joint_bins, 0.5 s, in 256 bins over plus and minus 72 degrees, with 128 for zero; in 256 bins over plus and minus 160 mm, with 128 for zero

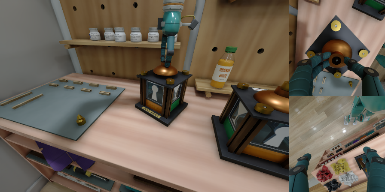R joints 109 108 -72 133 121 -97 -39, 270 -326 386, 0 0 -100, 0 100 0, 126, tips 0 -75 146, 12 74 147, -12 74 147. L joints 83 65 -70 87 -88 88 -98, 518 292 216, 0 2 -100, -74 -67 -1, 29, tips 0 24 145, 12 -22 146, -12 -22 146. Torso joints 481. Base. Head 45 32. Camera 172 63 318, 60 60 -53, 71 -71 0

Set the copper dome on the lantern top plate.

128 128 128 128 128 128 128 255 128 128 128 128 128 128 128 128 128 126 127 127 128 127 126 128 33 128 138 131 128 120 130 128 121 130 128 128 128 128 128 128
